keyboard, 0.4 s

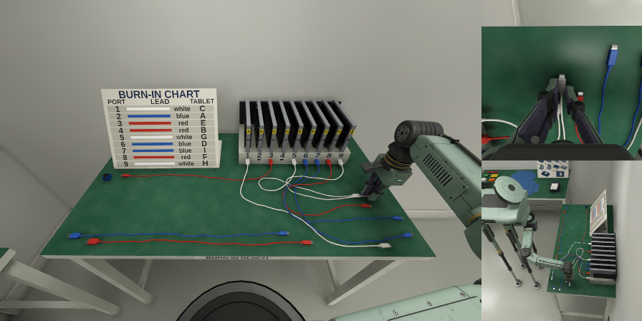R 443 526 390, 1 100 0, -1 0 -100, 11. Base. Head 0 43. Camera 1353, 0 69 73, 100 0 0

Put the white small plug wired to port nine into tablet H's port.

> a13 r81 w6 q6 x11
